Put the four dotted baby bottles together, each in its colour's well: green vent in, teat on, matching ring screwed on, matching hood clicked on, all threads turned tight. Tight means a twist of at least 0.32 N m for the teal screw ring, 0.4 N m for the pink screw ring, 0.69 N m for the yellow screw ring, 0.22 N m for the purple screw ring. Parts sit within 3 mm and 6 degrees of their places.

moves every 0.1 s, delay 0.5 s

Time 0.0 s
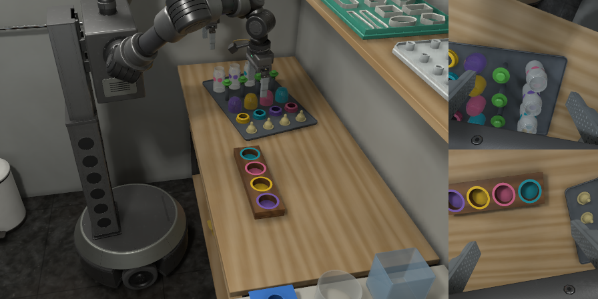C538 R528684574500600500472500596110e476606539 L484698694500600500472500596110e437593726

hold
R500497500 L500497500
R500490500e500491500 L500490500e499491500
R500481500e500482501 L500481500e499482500
R499474501e499475501 L500474500e499476500
R499473500e499475501 L499474500e498476500
R500475500e500477500 L500476500e499477500
R500483500e502481498 L500483500e503480500
Re502488498 Le504488500
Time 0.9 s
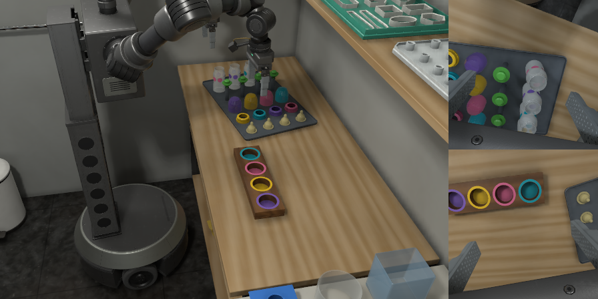C538 R528680574500600500472500596110e476603539 L484694694500600500472500596110e437590726

hold
hold
hold
hold
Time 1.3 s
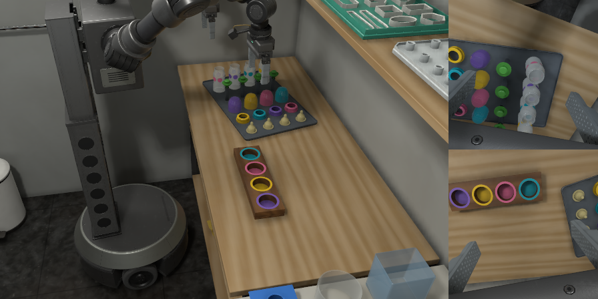C538 R528672574500600500472500596110e476596539 L484685694500600500472500596110e436583726

hold
R500499499
R500499497
R499498495501499499500
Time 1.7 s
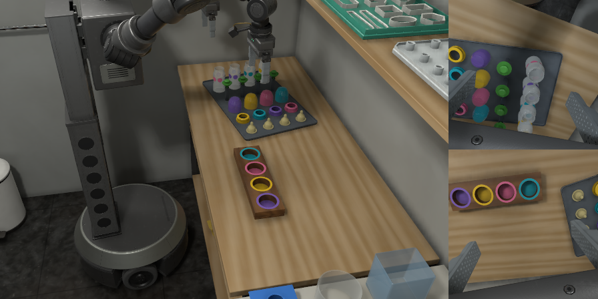C538 R528671574500600500472500596110e476593539 L484685694500600500472500596110e438580726

R497496492501498499500
R496494488501497498500
R496494485501497498500
R495494483502496498500e485499486
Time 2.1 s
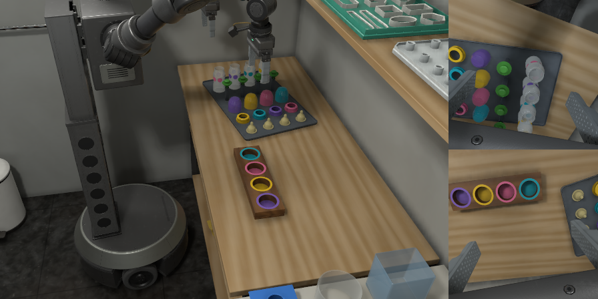C538 R528671574500600500472500596110e476593538 L484684694500600500472500596110e437580726

R494494481503496498500e482499485
R492494479503495498500e480500482
R491494477503494497500e479503479
R490495477503493497500e478504478
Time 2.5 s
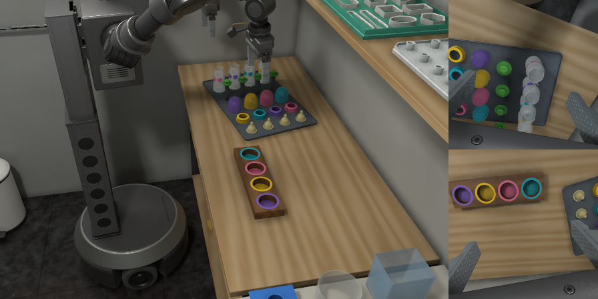C538 R527669570502600501469499595110e474593536 L484684694500600500472500596110e437580726

R489496476504492496500e476507477
R487498477505491496500e474509475
R486500478506490496500e474513474
R485503479506489496500e475516474
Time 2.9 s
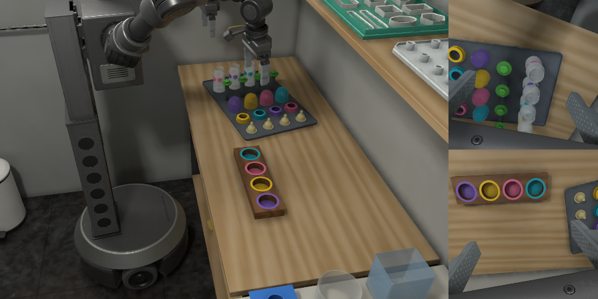C538 R524666561505600506462496592110e465593527 L484684694500600500472500596110e437580726

R485506481506487495500e475519474
R485508484507486494500e475522475
R486510488508484493500e477526475
R486513493508482493500e480530476
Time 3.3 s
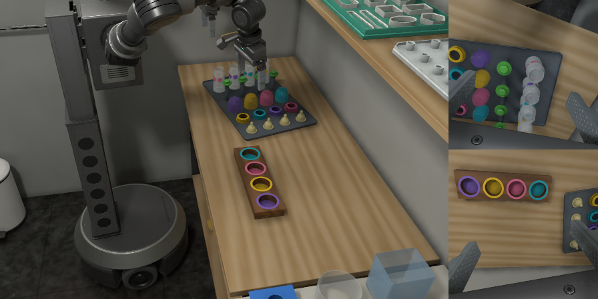C538 R521666553509599513452493587110e458595519 L484684694500600500472500596110e437580726

R487515498508481492500e483533477
R489516503508480491500e486536479
R491517509509478490500e490539481
R493518515509476489500
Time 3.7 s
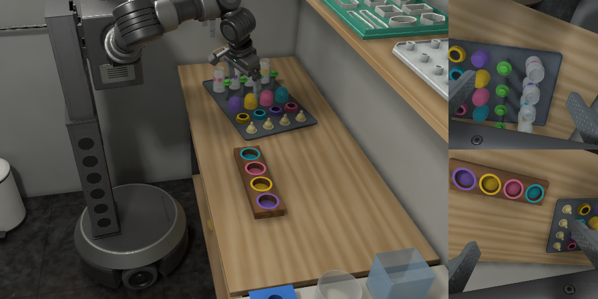C538 R515668545512596525436488576110e448603508 L484684694500600500472500596110e438580726

R494517521509473488500
R496515527509472486500e506542490 L500500501
R497513533509471484500e511544493
R498511538509470483500e516542496
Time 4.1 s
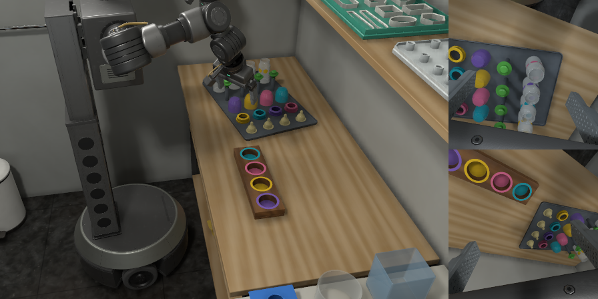C538 R510674545514591540417489554110e441616498 L484684694500600500472500596110e438579726

R499508541508469482500e521537499
R500505543507469481500e527532504
R501503544506468480500
R502501543505469480500e532523510
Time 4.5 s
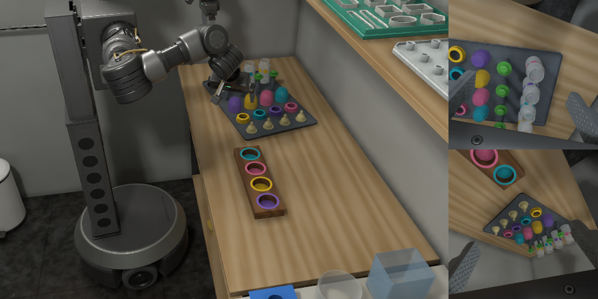C538 R508681554511582557402500519110e441632493 L484684694500600500472500596110e437580726

R502500541504471480500e532515511
R503498539503472480500e533508514
R502499536501474482500e534504516
R502499533499474483500e534496518
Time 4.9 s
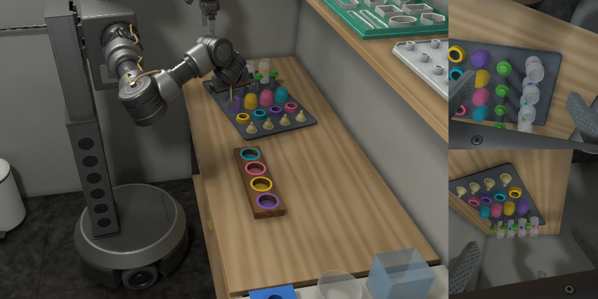C538 R507684570503572569406525478110e449648493 L484684694500600500472500596110e437580726

R502500529498475483500e531491518 Le500500500
R501500525497475483500e529487518
R500501522496476484500e526482519
R500502518494476484500e524477518
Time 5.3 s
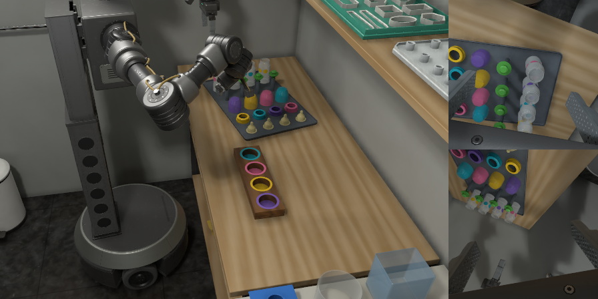C538 R507684588492569572436552444110e466655500 L484684694500600500472500596110e437580726

R501500513493477485500e521473518
R501499509492478486500e517470517
R501499505492479486500e512468516
R502498501491480486500e509465517
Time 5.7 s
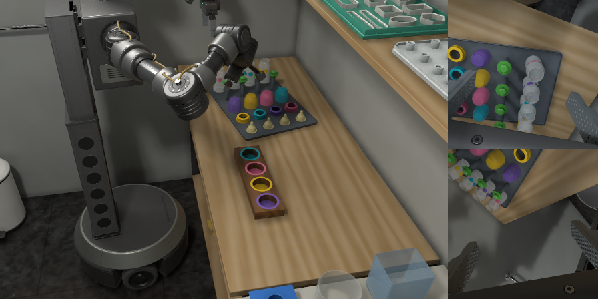C538 R507684597485573567467560427110e475652506 L484684695500600500472500596110e437579726

R503497497490481487500e506464516
R505495493490482487500e503464516
R506494490490484488500e499465514
R506493487489485489500e497466513
